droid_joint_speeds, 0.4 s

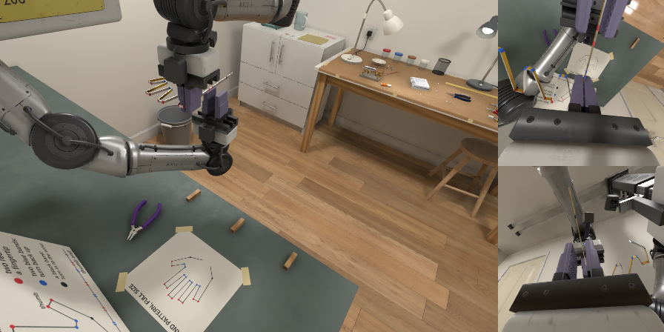R joints 36 -11 -80 51 35 108 34, 393 139 348, 0 0 100, -98 -18 0, 18. L joints 77 27 -83 119 80 -96 11, 407 51 369, 0 0 -100, 98 17 0, 0. Torso joints 609. Camera 760 -288 632, -40 65 -65, 81 58 9

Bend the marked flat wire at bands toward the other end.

[0.02, 0.09, 0.03, 0.29, 0.00, -0.20, -0.10, 1.00, 0.00, 0.00, 0.00, 0.00, 0.00, 0.00, -0.01, 1.00, 0.000]
